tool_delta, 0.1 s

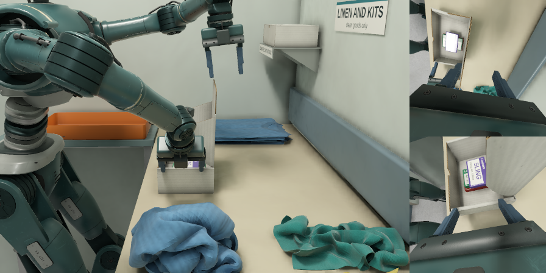R -58 374 979, -1 74 67, 100 -1 3, 90. L 59 140 1105, 12 99 1, 99 -12 3, 70. Base. Camera 455, 0 28 96, 100 0 0

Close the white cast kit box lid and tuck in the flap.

R493499508501498501500 L500506504499500501500 B500500500
